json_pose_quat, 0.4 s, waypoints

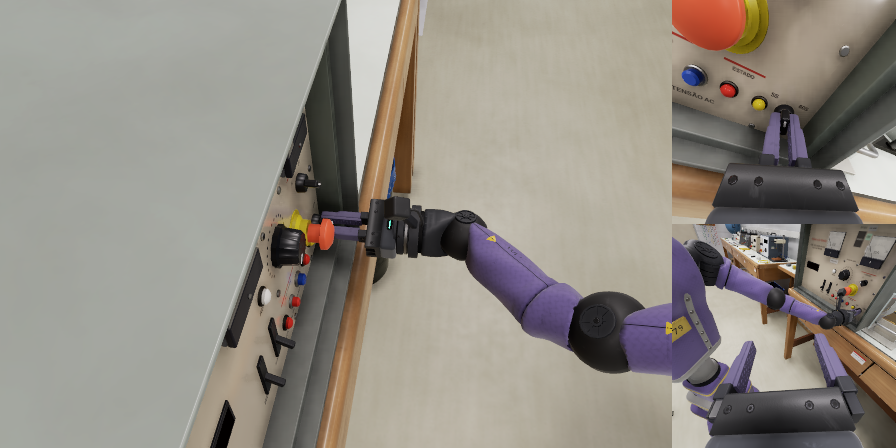R 359 -67 1134, -27 95 -12, 94 29 19, 68. L 578 378 974, 71 71 0, 67 -67 33, 9. Camera 101 650 1563, 59 -35 -73, -57 -82 -7
{"right": {"position": [0.359, -0.067, 1.134], "rotation": [0.490, -0.392, -0.637, -0.447], "gripper": 0.068}, "left": {"position": [0.578, 0.378, 0.974], "rotation": [0.157, -0.598, -0.376, -0.690], "gripper": 0.009}}

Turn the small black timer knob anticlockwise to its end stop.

{"right": {"position": [0.360, -0.066, 1.134]}, "left": {"position": [0.579, 0.378, 0.974], "rotation": [-0.002, -0.498, -0.502, -0.708], "gripper": 0.006}}
